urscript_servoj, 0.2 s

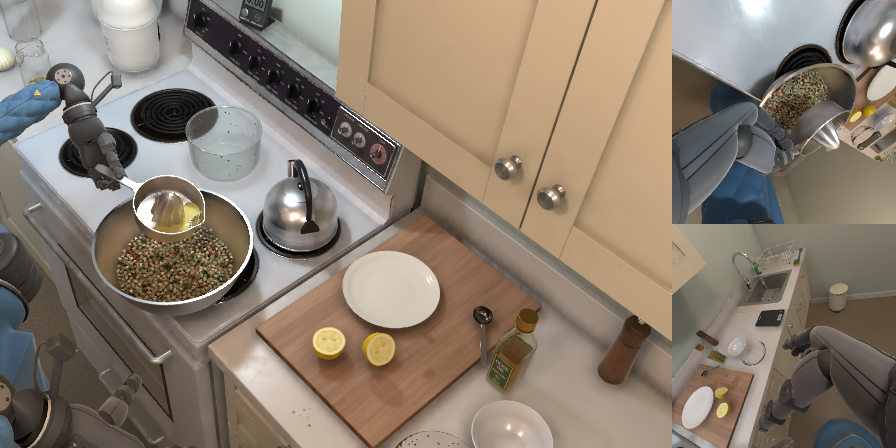R joints 129 34 -65 123 -87 101 -19, 386 -54 419, 36 70 -62, 68 -65 -33, 96, tips 17 -13 122, 29 106 124, 6 107 125, -18 107 121. L joints 107 138 -83 98 -41 104 -83, 162 553 227, 56 -83 3, -5 0 100, 0, tips 17 -40 123, 24 -55 125, 6 -54 123, -13 -49 121. Torso joints 362. Camera 569 -510 1272, 1 68 -73, 100 5 6
servoj([2.2591, 0.5849, -1.1417, 2.1511, -1.5234, 1.7569, -0.3388]) # right
rq_move(0) # right
set_thumb([0.017, -0.013, 0.122]) # right
set_index([0.029, 0.106, 0.124]) # right
set_middle([0.006, 0.107, 0.125]) # right
set_ring([-0.018, 0.107, 0.121]) # right
servoj([1.8742, 2.4003, -1.4475, 1.7024, -0.7098, 1.8202, -1.4432]) # left
rq_move(255) # left
set_thumb([0.017, -0.040, 0.123]) # left
set_index([0.024, -0.055, 0.125]) # left
set_middle([0.006, -0.054, 0.123]) # left
set_ring([-0.013, -0.049, 0.121]) # left
set_torso([0.362])

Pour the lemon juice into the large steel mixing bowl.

servoj([1.8016, 2.3905, -1.4367, 1.6728, -0.7025, 1.8350, -1.4777]) # left
set_thumb([0.020, -0.064, 0.112]) # left
set_index([0.023, -0.038, 0.117]) # left
set_middle([0.006, -0.049, 0.122]) # left
set_ring([-0.013, -0.050, 0.121]) # left
